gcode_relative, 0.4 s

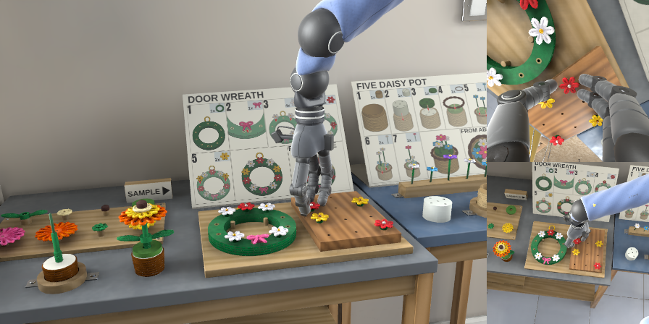R 656 81 61, 1 -1 -100, 55 -84 1, 38, tips 0 -31 177, 15 29 178, -15 29 178. Camera -99 582 442, 87 -40 -30, -43 -90 -5

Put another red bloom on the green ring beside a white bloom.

G91 G1 X-0.4 Y-0.3 Z-1.7 A0.0 B0.0 C0.0 S37.7
